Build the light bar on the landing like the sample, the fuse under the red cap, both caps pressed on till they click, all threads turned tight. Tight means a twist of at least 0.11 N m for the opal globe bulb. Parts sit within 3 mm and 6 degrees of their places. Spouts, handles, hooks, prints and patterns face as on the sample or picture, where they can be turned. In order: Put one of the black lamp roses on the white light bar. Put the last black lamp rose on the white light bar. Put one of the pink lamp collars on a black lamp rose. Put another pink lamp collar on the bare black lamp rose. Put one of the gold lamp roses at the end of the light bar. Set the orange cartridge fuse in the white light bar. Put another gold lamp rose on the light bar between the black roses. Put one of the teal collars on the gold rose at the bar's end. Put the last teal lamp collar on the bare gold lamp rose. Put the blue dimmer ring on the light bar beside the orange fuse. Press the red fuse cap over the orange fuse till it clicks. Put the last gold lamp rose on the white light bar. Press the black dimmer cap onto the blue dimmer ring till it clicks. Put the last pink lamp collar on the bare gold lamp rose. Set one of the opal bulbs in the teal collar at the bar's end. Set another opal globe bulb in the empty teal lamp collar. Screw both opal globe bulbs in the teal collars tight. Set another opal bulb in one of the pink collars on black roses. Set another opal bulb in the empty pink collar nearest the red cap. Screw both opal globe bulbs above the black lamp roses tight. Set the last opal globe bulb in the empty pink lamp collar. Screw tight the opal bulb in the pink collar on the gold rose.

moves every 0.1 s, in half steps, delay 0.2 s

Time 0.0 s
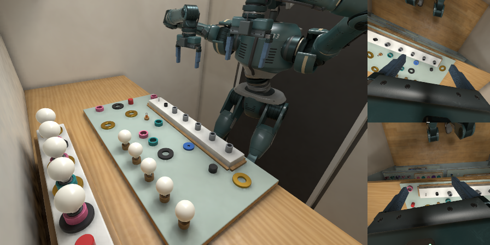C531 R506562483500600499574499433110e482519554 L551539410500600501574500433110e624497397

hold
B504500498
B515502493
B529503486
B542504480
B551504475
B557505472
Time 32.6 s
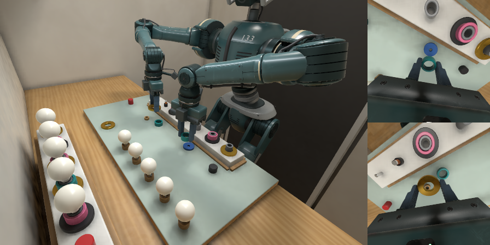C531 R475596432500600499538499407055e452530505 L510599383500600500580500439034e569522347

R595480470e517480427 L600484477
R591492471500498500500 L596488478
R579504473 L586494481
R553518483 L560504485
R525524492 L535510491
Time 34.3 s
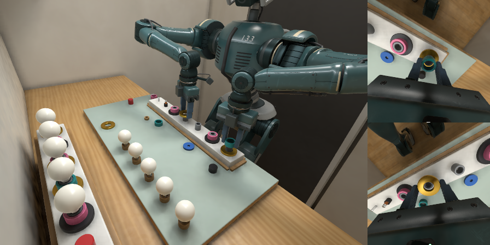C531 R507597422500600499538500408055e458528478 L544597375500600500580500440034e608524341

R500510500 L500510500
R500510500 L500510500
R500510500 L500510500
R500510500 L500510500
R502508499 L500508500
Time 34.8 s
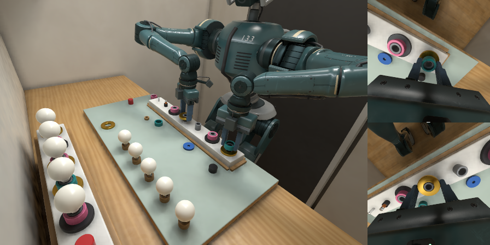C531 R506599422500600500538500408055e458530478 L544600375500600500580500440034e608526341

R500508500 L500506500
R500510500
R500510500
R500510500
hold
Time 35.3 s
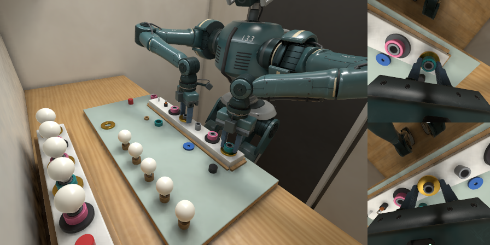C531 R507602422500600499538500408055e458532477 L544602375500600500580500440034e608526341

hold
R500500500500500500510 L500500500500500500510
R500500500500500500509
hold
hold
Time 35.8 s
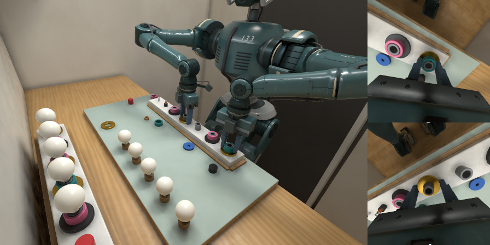C531 R506604422500600499538500408056e458532477 L544602375500600500580500440037e607526341

R500498500 L500498500
R500490500 L500486500
R500476500 L503470497499500498500
R492458501 L515452481e532484507
R479448500 L528440464499500498526e558488511
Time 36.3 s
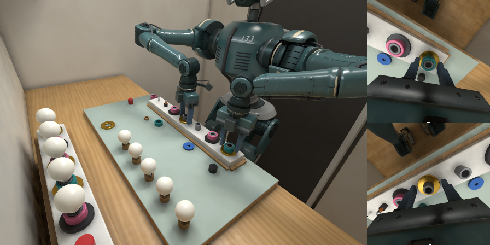C531 R507602422500600499538500408064e458532477 L544600375500600500580500440044e608526341

R452464501 L540446447e576502515
R425488503501500502486 L546462439e579516519
R413510503 L535488453
R413524503500502500500 L521506474
R425534503 L509510489
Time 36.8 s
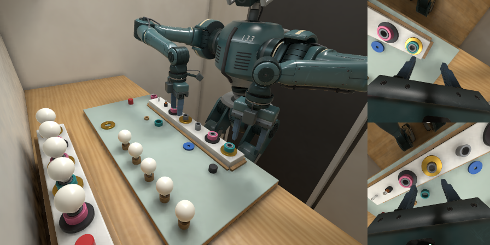C531 R494594422499600499539500408057e456527485 L553587363501600500580500440068e624526345

R440536502 L501504496500500500500
R465532501
R484526501 L500500500
R496514499
hold
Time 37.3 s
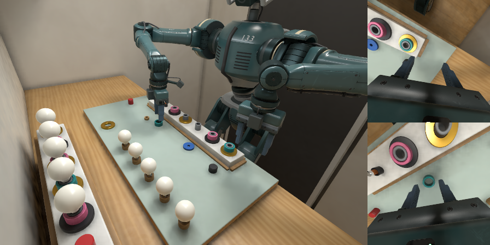C531 R478602423500600499538500407050e453532493 L555589361501600500580500440070e628528346

hold
R500500500
R500502500
R500508500
R500516500
R500524500
R500528500
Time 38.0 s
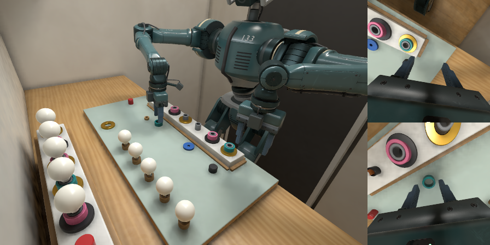C531 R478604423499600499538500407050e453533492 L555589361501600500580500440070e628528346

R500522500
R500514500
hold
hold
R500500500500500500460
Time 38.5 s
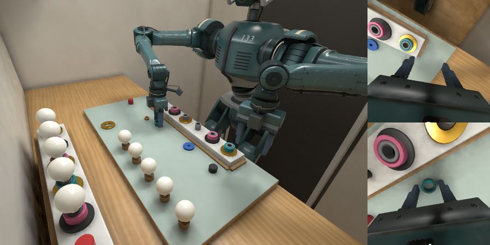C531 R478610423499600499538500407050e453536492 L555589361501600500580500440070e628528346

R500500500500500500460
R500500500500500500460
R500500500500500500460
hold
hold
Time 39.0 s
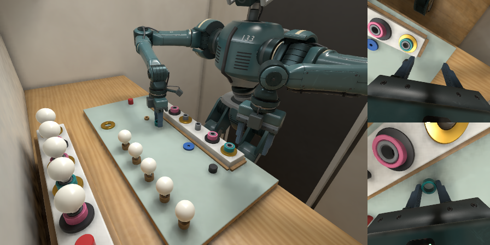C531 R478610423499600499538500407034e453537492 L555589361501600500580500440070e628528346

R502498499
R502486499
R508470499
R529454499e503470491
R552444498
R573442498
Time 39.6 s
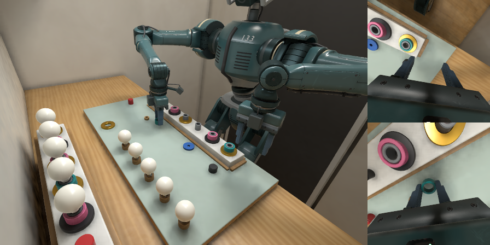C531 R479607423499600499538500407034e453535492 L555589361501600500580500440070e628528346

R585448498
R587462497
R581476497
R554498499500498500500
R527516500
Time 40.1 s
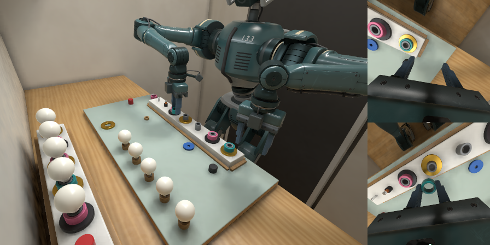C531 R498593422499600499538500407034e456527483 L555589361501600500580500440070e628528346

R510516499
R502506499
hold
hold
R500502500
R500504500499500498500
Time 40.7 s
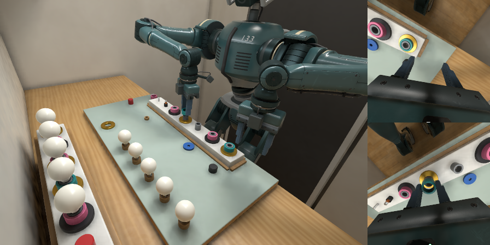C531 R506595422499600499538500408034e458527478 L555589361501600500580500440070e628528346

R500506500
R500508500
R500510500
R500512500
R500512500
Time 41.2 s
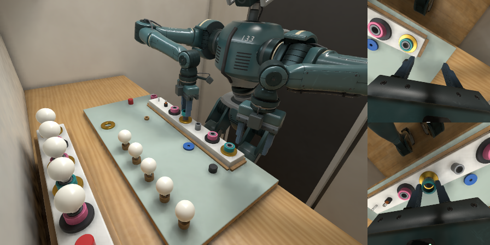C531 R506596422500600499538499408034e458528479 L555589361501600500580500440070e628528346

R500510500
R500510500
R500510500
R500510500
R500510500
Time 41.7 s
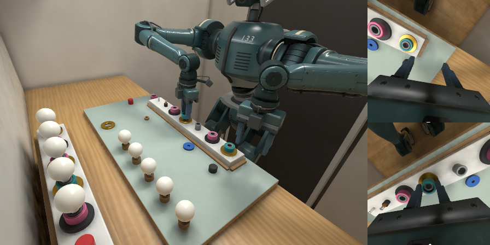C531 R506599422500600499538499408034e458530478 L555589361501600500580500440070e628528346

R500508500
R500504500
hold
hold
R500502500502500499510
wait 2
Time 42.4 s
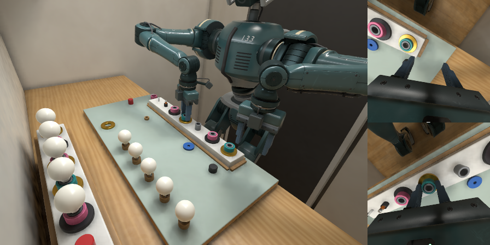C531 R506601422500600499538499408034e458531478 L555589361501600500580500440070e628528346

hold
R500492500
R500482500
R500470487
R504462465
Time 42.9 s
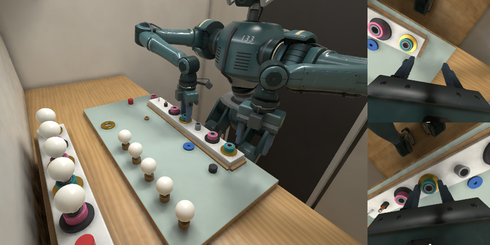C531 R506601422500600500538500408044e458531478 L555589361501600500580500440070e628528346

R506470439500500500512e522482457
R507490418e533494439
R508510407
R509522405
R507528412
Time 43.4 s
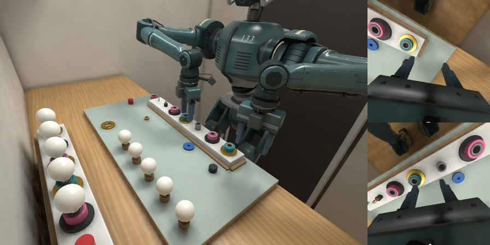C531 R507594410500600500538500408056e463528469 L555588361501600500580500440070e628528346

R507534424
R505536444
R503532470
R500522487
R501510496
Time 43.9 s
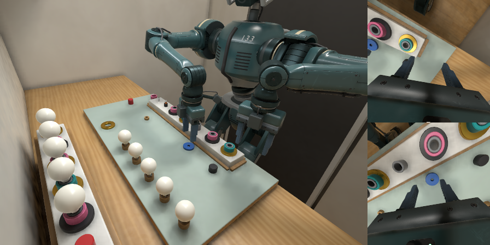C531 R510601388500600501538500408056e474534453 L555589361501600500580500440070e628528346

hold
hold
hold
R498510501
R499520503
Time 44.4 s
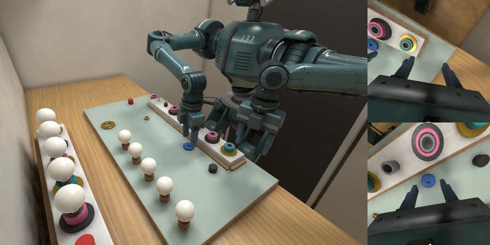C531 R510604386500600500538500408056e475536452 L555589361501600500580500440070e628528346

R501526502
R501528502
R500522500
R500514500
hold
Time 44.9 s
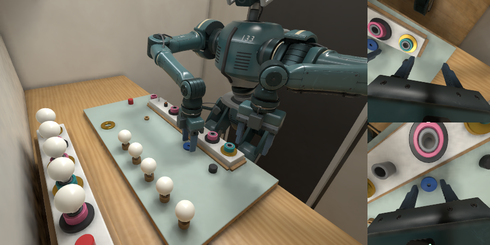C531 R510610387500600500538500408056e476539452 L555589361501600500580500440070e628528346

hold
R500500500501500502460
R500500500501500502460
R500500500500500500460
R500500500500500500460
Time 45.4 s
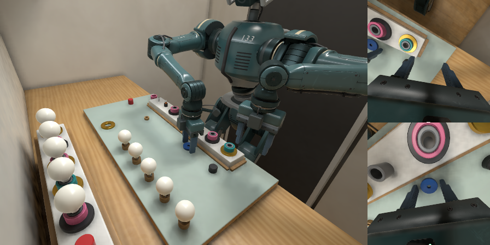C531 R510611387499600500538500408050e476540452 L555589361501600500580500440070e628528346

R500500500500500500490
R500500500500500500490
R500498500500500500490
R501486502
R498470507
R486454528
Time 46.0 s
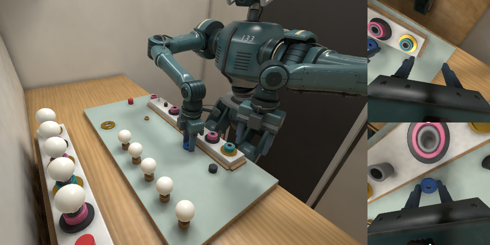C531 R510611387499600500538500408040e476540452 L555589361501600500580500440070e628528346

R474446550
R466452572
R460466586
R458476593
R456482594
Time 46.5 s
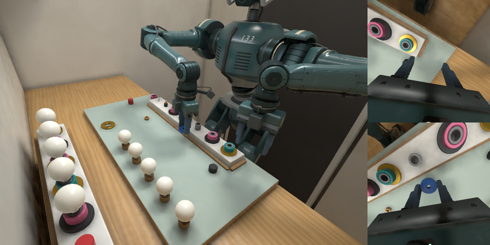C531 R504599400499600499538500408040e468532461 L555589361501600500580500440070e628528346

R456486594e459482595
R457486596e467480599
R457486596
R456486594
R455486594
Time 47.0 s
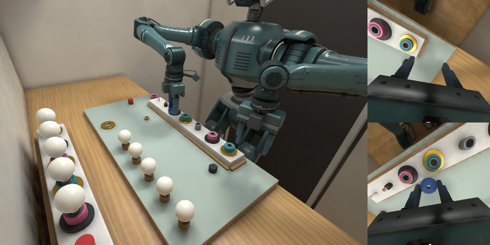C531 R492594426499600499538500408040e455527487 L555589361501600501580500440070e628528346

R455486596
R457488596
R456494594500502500500
R458508587e524512608
R466520576502500499500e527512590
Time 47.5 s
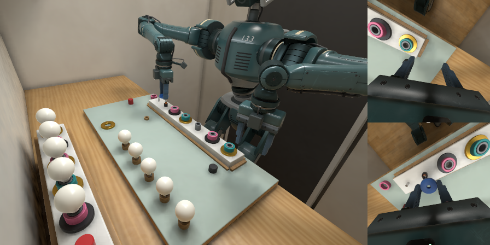C531 R481590449499600499538500408040e453527518 L555589361501600500580500440070e628528346

R480528548
R490528522
R496518506
L500500500
hold
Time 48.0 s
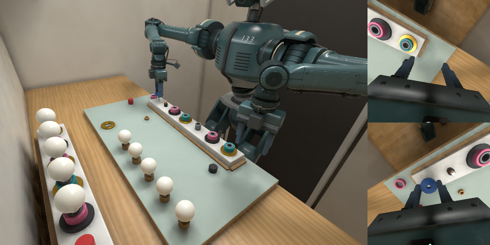C531 R473596466500600500538500407040e458530539 L555589361501600500580500440070e628528346

hold
R500502500
R499504498
R499506498497500499500
R500508500
R500510500
R500510500
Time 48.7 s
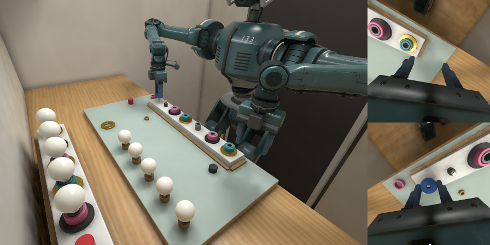C531 R473597465500600499538499407040e458531539 L555589361501600500580500440070e628528346

R500510500
R500510500
R500510500
R502510499
R502510499
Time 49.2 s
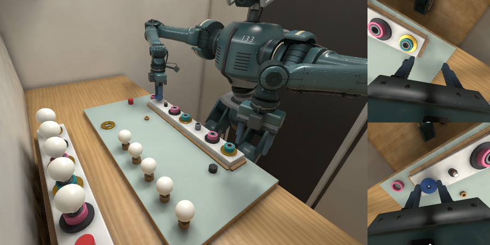C531 R473600465500600499538499407040e458532539 L555589361501600500580500440070e628528346

R500510500
R500512500
R500512500
R500508500
hold
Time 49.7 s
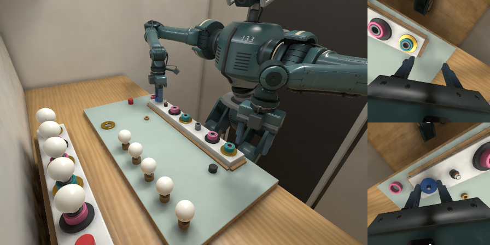C531 R473603465500600499538499407040e458533538 L555589361501600500580500440070e628528346

hold
R500500500500500500510
hold
hold
hold
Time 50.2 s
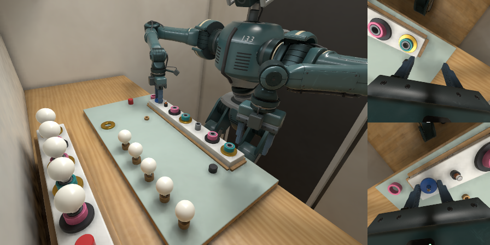C531 R473604465500600499538499407042e458534538 L555589361501600500580500440070e628528346

R500498500
R500488500
R496474501501500502500
R480464502
R459462505502500499500
R431476507
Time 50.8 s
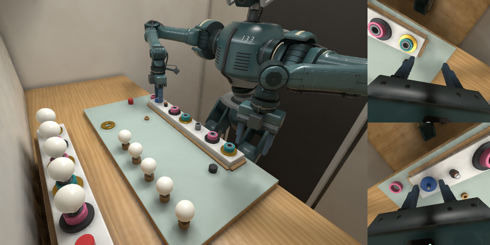C531 R473601465499600499538499407050e458533538 L555589361501600500580500440070e628528346

R413494509500500500490
R405506511
R407512511e501500504
R413518511e498496492
R425522509e495504491
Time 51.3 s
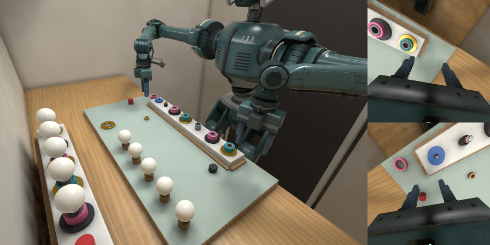C531 R454596468500600499538500407050e460532542 L555589361501600500580500440070e628528346

R449520506e496508493
R474520504
R490514501
hold
hold
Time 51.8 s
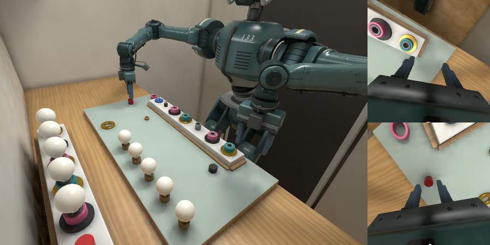C531 R437601470500600499538500407040e459533541 L555589361501600500580500440070e628527346

hold
R502510499
R502520499
R502530499
R500532500
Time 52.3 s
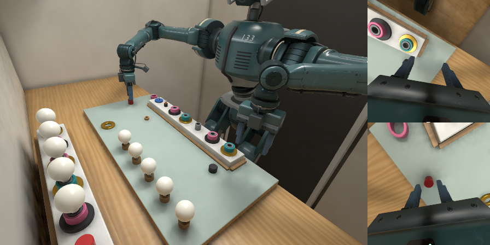C531 R437603470499600499538500407040e459533541 L555589361501600500580500440070e628527346

R500524500
R500516500
hold
R500502500
R500500500500500500460
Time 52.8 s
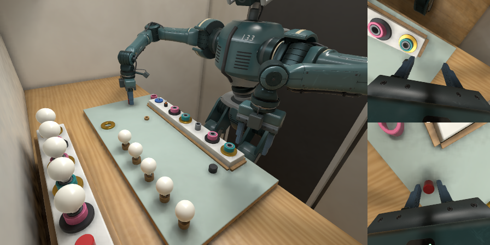C531 R437610470499600500538500407040e458535539 L555589361501600500580500440070e628527346

hold
hold
hold
hold
hold
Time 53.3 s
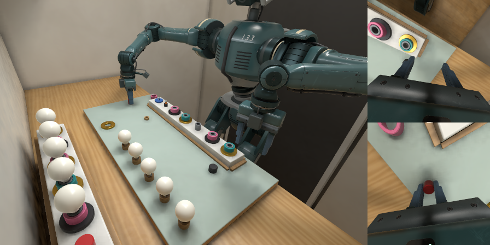C531 R437610470499600500538500407025e458535539 L555589361501600500580500440070e628527346

R502498499
R504488499
R509476495
R528466489
R551462482
R570462476
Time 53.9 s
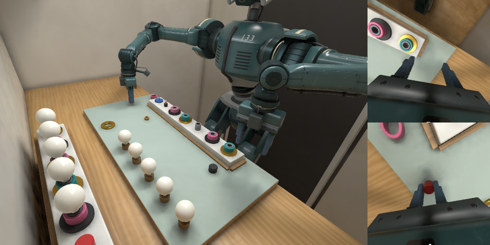C531 R438606469499600499538500407024e458535540 L555589361501600500580500440070e628527346

R581464470e494480481
R586468468
R586472468
R586474468
R586476468
